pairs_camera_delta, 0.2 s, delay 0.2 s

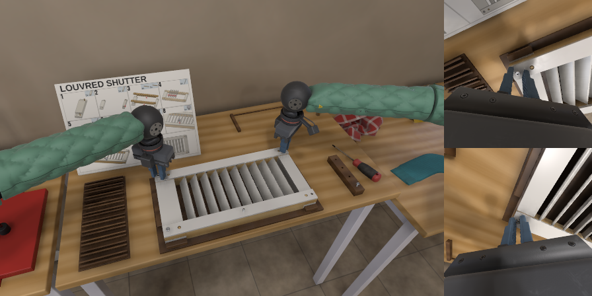R 215 -2 969, 0 72 70, -59 56 -58, 10. L -198 81 881, -1 72 70, 95 23 -23, 20. Base. Camera 736, 1 -72 -70

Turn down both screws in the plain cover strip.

R: position x=+0 y=+1 z=+1 rotation rx=-0.3 ry=+36.4 rz=+35.6 grip=-10 | L: position x=+0 y=+1 z=+2 rotation rx=+0.3 ry=-36.3 rz=-35.5 | base forward=+0 left=+0 turn_left=+0.0
